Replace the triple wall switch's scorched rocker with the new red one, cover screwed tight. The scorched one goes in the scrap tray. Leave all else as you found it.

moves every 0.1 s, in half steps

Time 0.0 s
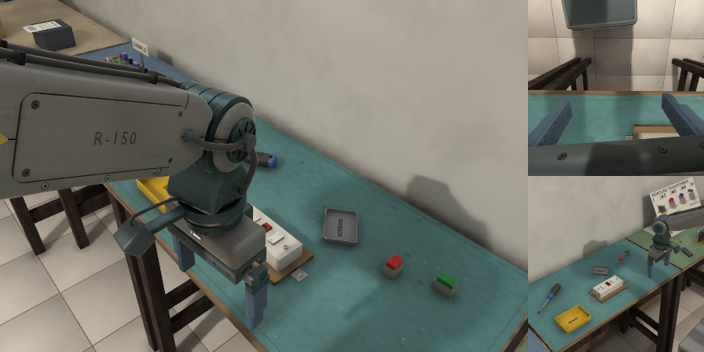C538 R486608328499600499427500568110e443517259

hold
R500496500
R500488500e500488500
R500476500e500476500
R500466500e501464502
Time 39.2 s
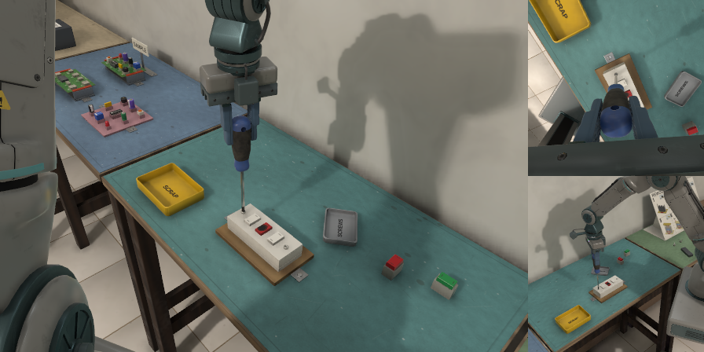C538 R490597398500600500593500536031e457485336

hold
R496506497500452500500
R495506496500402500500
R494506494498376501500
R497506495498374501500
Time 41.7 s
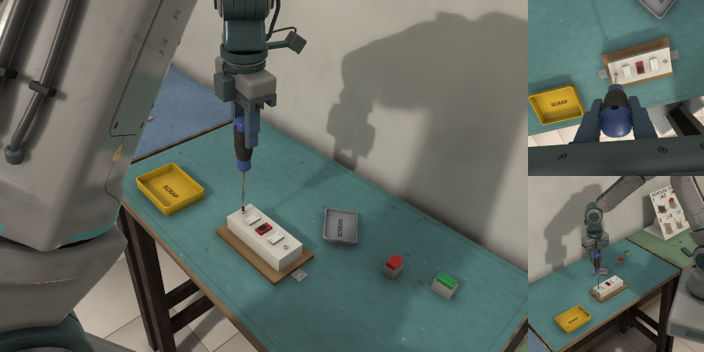C538 R492596397500600500553500415031e493488324

R503486496500544500500
R502492495500594500500
R501498493500618500500
R498500492500622500500
R498498492501624502500
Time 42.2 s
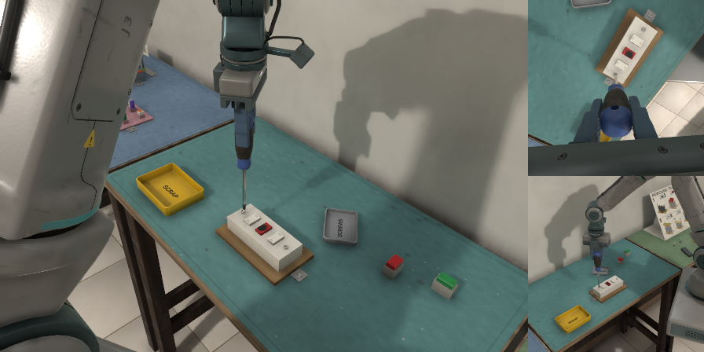C538 R492595395500600500468500405031e486484325

R496500493501624502500
R495500496501624502500
R494500497500622500500
R492500498500624500500
R493500499501624502500
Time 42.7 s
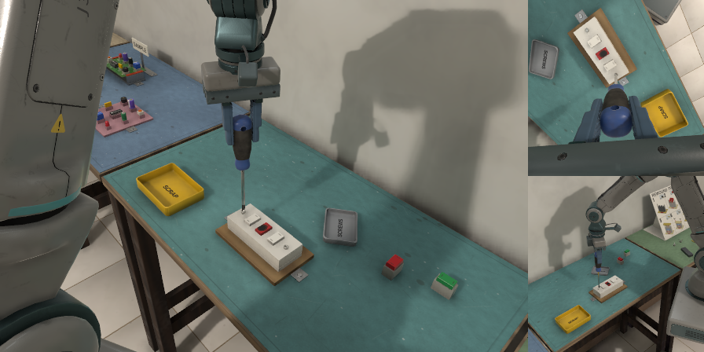C538 R491595394500600500401500487031e477482326

R494500501501624502500
R494500501501624502500
R493500504501624502500
R494500506501624502500
R497500506500624500500
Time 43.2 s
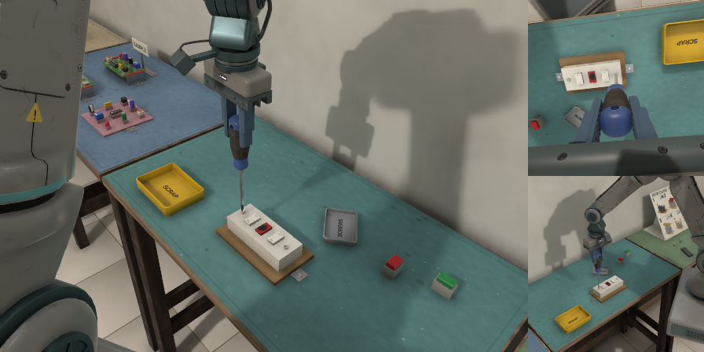C538 R489595395500600500445500584031e469482329

R497500506500624500500
R499500507501624502500
R501500506501622502500
R504500507501622502500
R504500507500624500500
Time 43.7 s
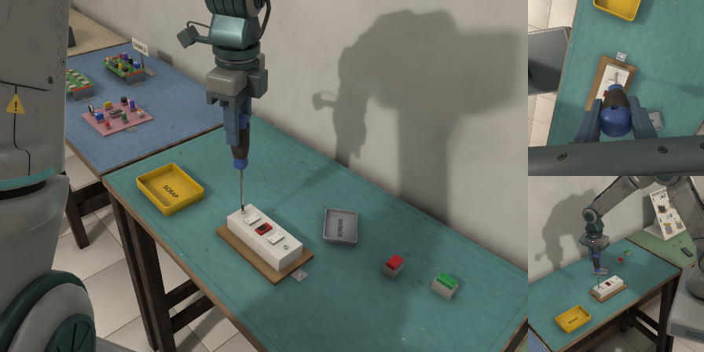C538 R489595397500600500551500586031e462483333

R505500504500624500500
R505500504500616500500e481506510
R504500503502574499500
R503500501502530499500
hold
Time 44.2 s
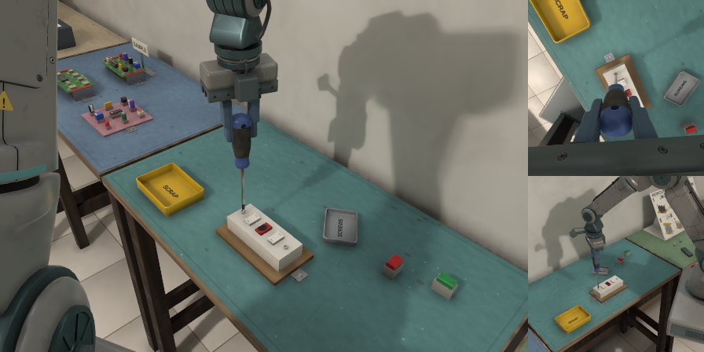C538 R490596398501600500594499535031e458484335

hold
R499500498
R501502497
R501506497
R500512500
hold
R500504500498500501500
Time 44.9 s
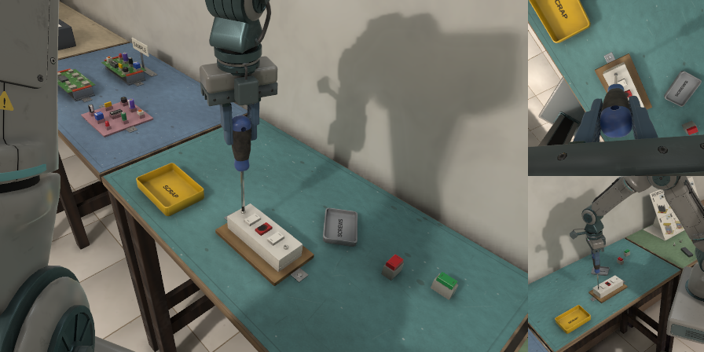C538 R490597398501600500593499536031e458484335

hold
R499504498
R499504498500492500500
R496506497500450500500
R495506496498404501500
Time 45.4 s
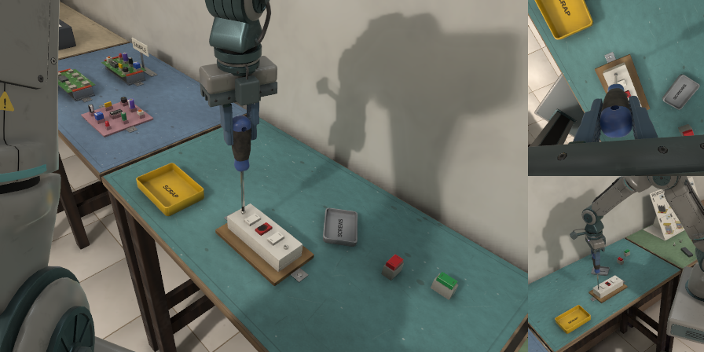C538 R490597398501600500588499548031e459484335

R494506494498380501500
R494506494497376499500
R495506491497376499500
R498506492498374501500
R500506491498374501500
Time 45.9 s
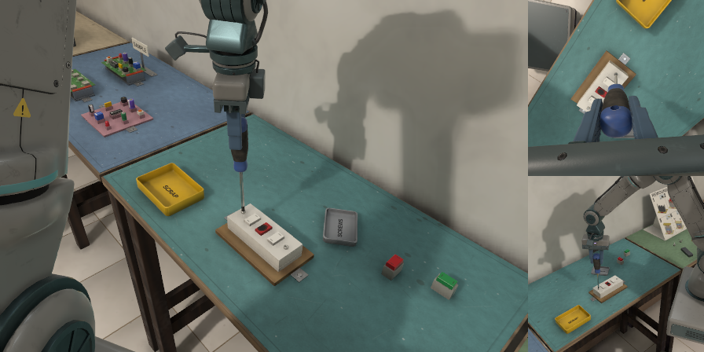C538 R489597396501600501498499600031e465483331

R502506490497374499500
R502506492497374499500
R505506493496374500500
R506506494496374500500
R506506494497374499500
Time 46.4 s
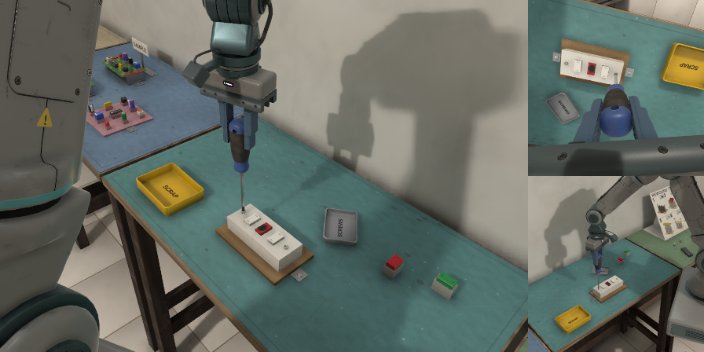C538 R490597395500600501409500542031e473482328

R506506494497374499500
R508506498497374499500
R507506501495374498500
R507506501496374497500
R507506501497374499500e545512495
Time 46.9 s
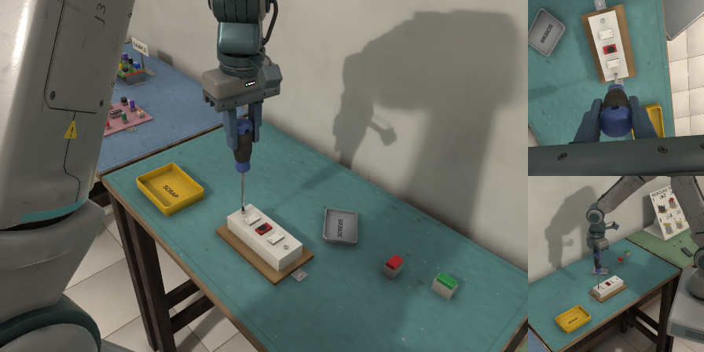C538 R491597395500600501423501437031e481483326

R505506502497374499500
R505506504497376499500
R503506505496376497500
R501506506497374499500
R500504504497382499500
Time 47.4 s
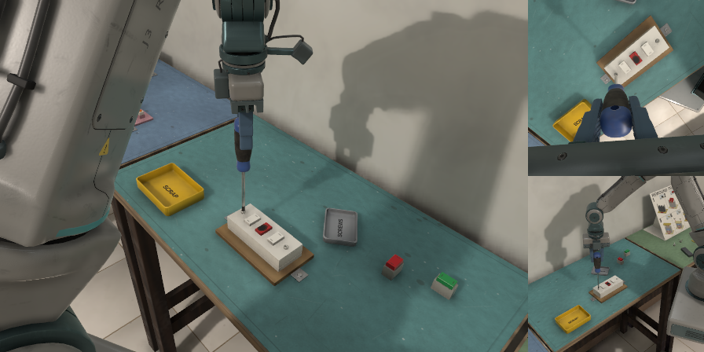C538 R492597396500600500523500403031e491487324

R501496502498424501500
R502488499500476500500
R502486495500542500500
R501492493500594500500
R499498494500620500500
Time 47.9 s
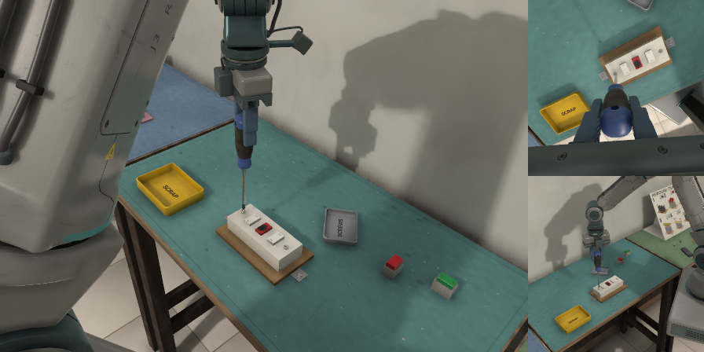C538 R492595396500600500523500403031e491486323

R499500494500624500500
R499500494500624500500
R496500493501622502500
R494498497501622502500
R493500495501624502500
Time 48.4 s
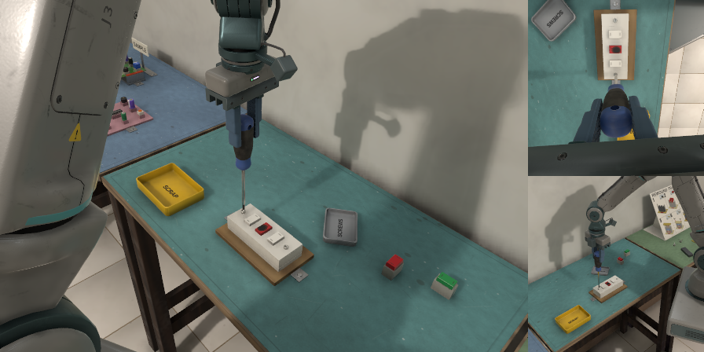C538 R492595394500600500423500436031e481483325

R494500497500624500500
R493500499500624500500
R492500502501624502500
R492500502501624502500
R495500503501624502500e480500509
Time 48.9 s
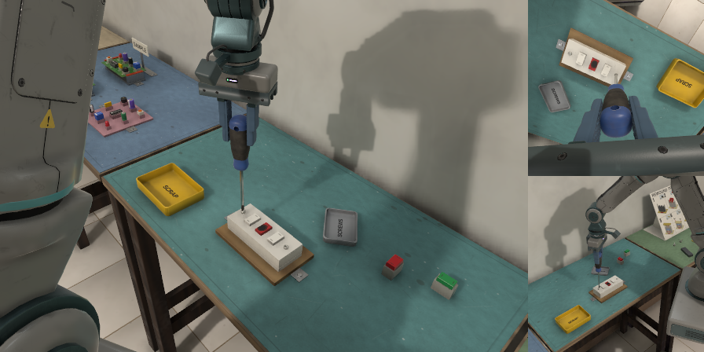C538 R490595394500600500409500542031e473482327

R494500506501624502500
R497500506501624502500
R498500508500624500500
R499500507500624500500
R501500506501624502500
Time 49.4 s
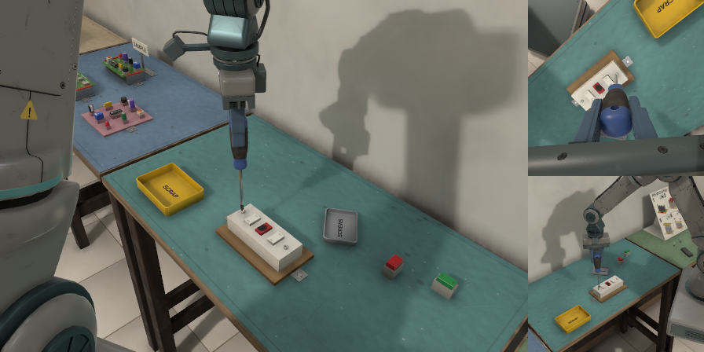C538 R489595396500600500498500600031e466482330

R503500505503624501500
R504500507500624500500
R504500507500624500500
R505500504500616500500
R504500500500574500500
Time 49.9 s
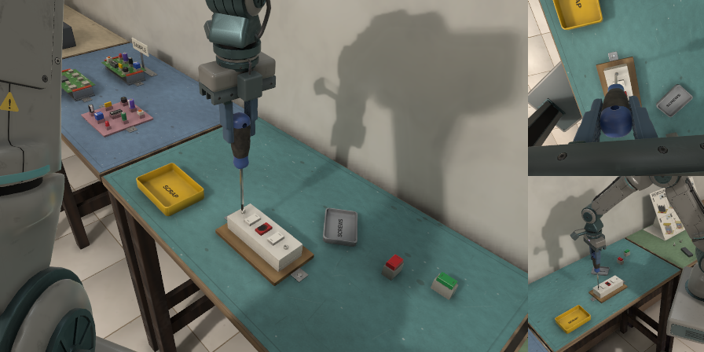C538 R490595398500600500588500547031e459484334

R502500499500528500500
hold
hold
R503500501
R504502503
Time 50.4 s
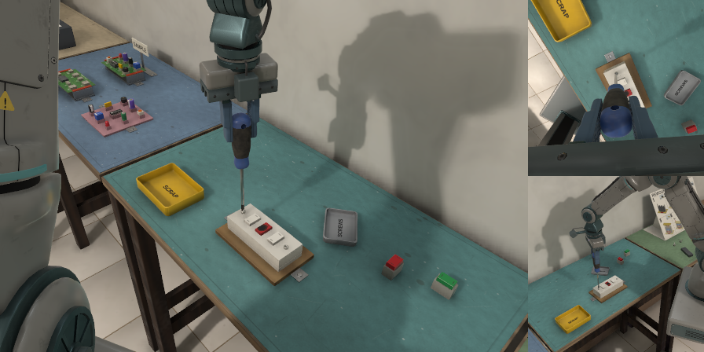C538 R490596398500600500593500536031e459484335

R501508502
R500510500
R500508500
R500504500500502500500
hold
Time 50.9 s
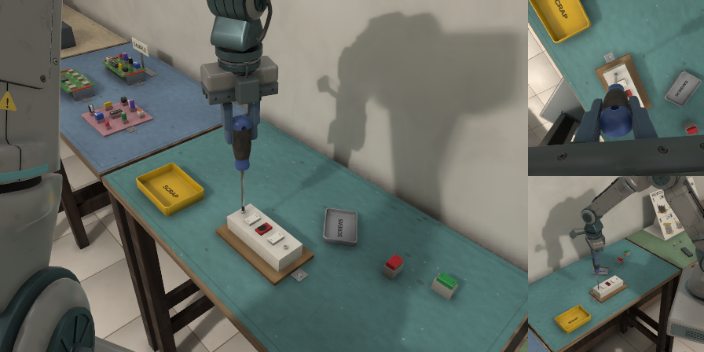C538 R490597398500600500594500535031e459485336

hold
R498506496500450500500
R495506496500400500500
R494506494500376500500
R494506494500374500500
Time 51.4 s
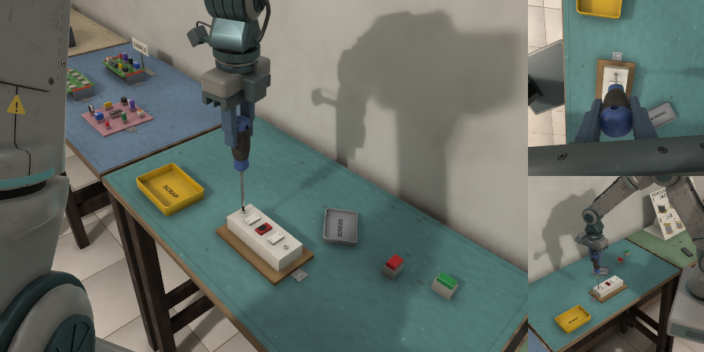C538 R489597397500600500552499586031e462484334

R496506493499374498500
R499506494497374499500
R501506493497374499500
R502506492498374501500e538500487
R502506492499374498500
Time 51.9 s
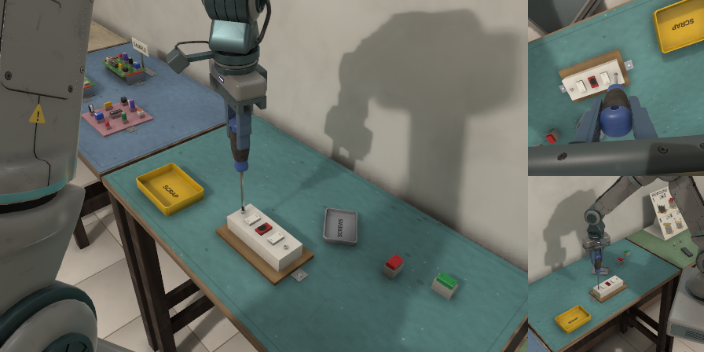C538 R489597395500600501445500584031e470482330

R503506494497374499500
R506506494497374499500
R506506494497374499500
R507506496499374498500
R508506498499374498500
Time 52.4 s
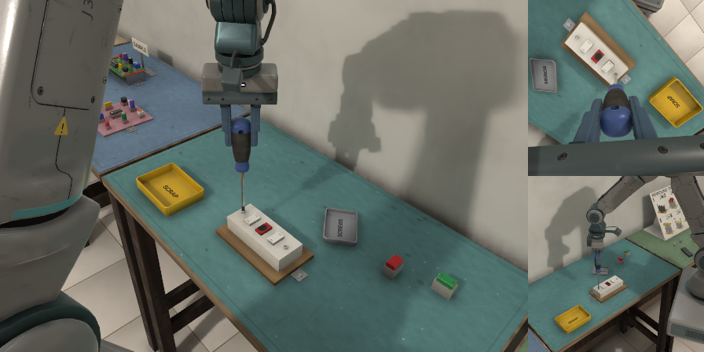C538 R491597395500600501401500487031e477483327

R509506500497374499500
R508506502497374499500
R506506503498374496500
R505506504498374496500e543514495
R505506504499374498500
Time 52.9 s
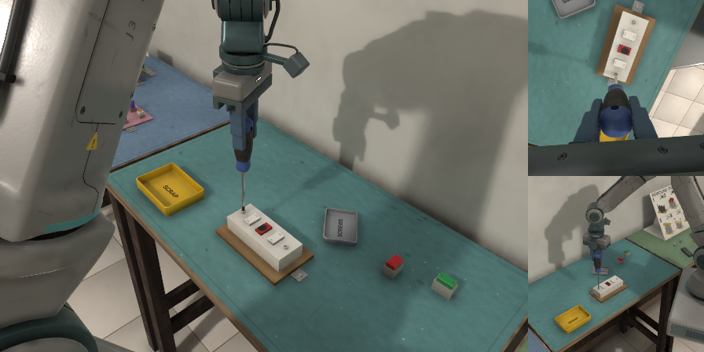C538 R492596396500600500468500405031e487485325

R505506504499374498500
R503506505499374498500
R501504506499382498500
R500496504499424498500
R500488500500478500500
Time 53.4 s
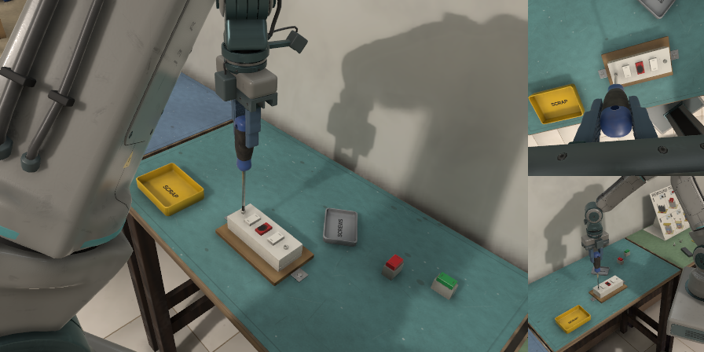C538 R492596397499600500553500415031e497489323

R500486496500544500500
R501492493500594500500
R501498493500618500500
R499500494500622500500
R497500495500624500500
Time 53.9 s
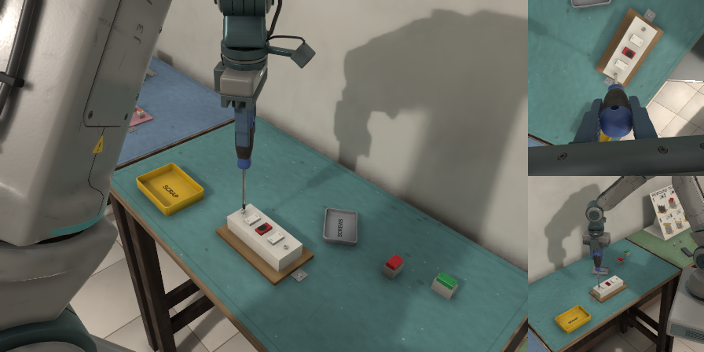C538 R492595395500600500468500405031e488485324

R496500493500624500500
R494500494501624502500
R494498497501624502500
R492500498501624502500
R493500499500622500500
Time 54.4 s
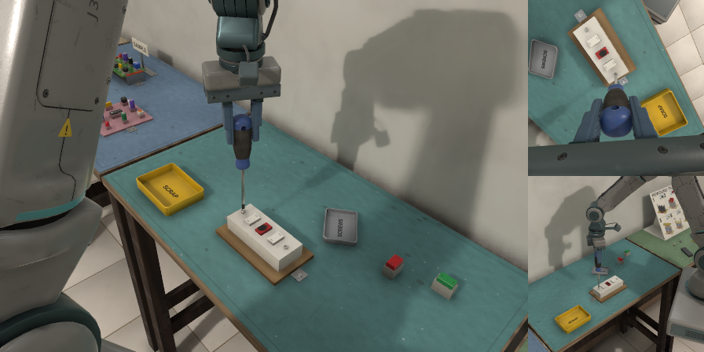C538 R491595394500600500401500487031e479482325

R494500501500622500500
R493500504501624502500
R493500504501624502500
R494500506501624502500e478500509
R497500506501624502500e481502510
